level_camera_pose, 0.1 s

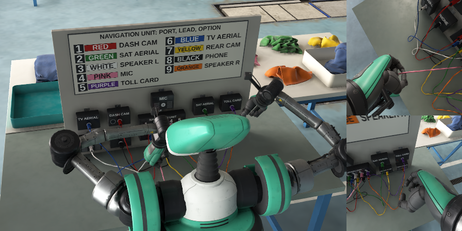R 296 978 1417, -54 84 -3, 34 25 91, 12, tips 17 28 106, 18 66 108, 6 43 75, -10 40 66, -21 39 59. L -7 1083 1266, 47 80 37, 83 -54 11, 0, tips 17 -43 107, 19 -51 108, 7 -45 63, -10 -43 56, -22 -42 51. Base. Camera 1272, 2 57 82, 100 -3 0
R574745604446584497534525591012t500500500i500500500m500500500r500500500l500500500 L498771567547580537583446511000t500500500i500500500m500500500r500500500l500500500 B500500500

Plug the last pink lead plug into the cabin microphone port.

R574745604445584497534525591012t500499500l500500499 L498771566547580537583446511000t505479484i505520484l501500501
